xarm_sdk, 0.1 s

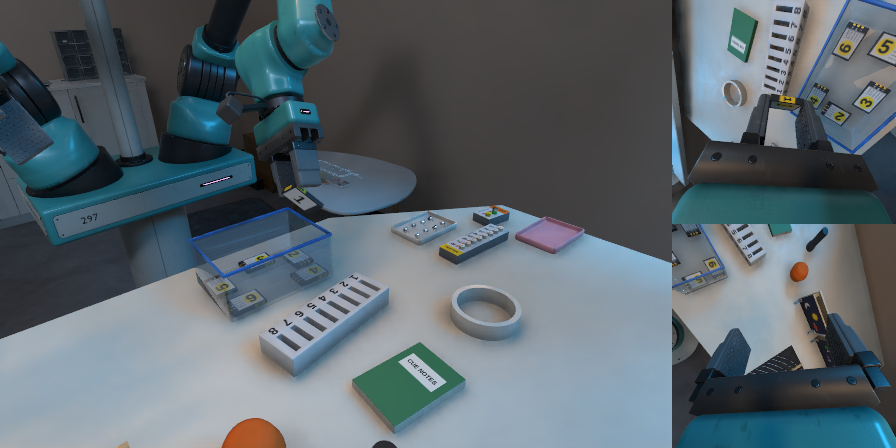R 600 -274 300, 54 31 -78, 83 -35 44, 94. L 613 29 168, 53 -22 -82, -85 -12 -52, 34. Camera 1059 -303 383, -66 60 -45, 68 73 -3
right.set_servo_cartesian([600.3, -274.4, 300.1, 150.9, -26.6, 81.0])
right.set_gripper_position(850)
left.set_servo_cartesian([613.1, 29.1, 168.3, -147.7, -14.2, -90.9])
left.set_gripper_position(307)

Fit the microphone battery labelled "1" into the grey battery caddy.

right.set_servo_cartesian([600.4, -274.6, 300.1, 150.9, -26.6, 81.0])
left.set_servo_cartesian([633.2, 42.1, 164.7, -144.2, -22.8, -92.8])
left.set_gripper_position(0)
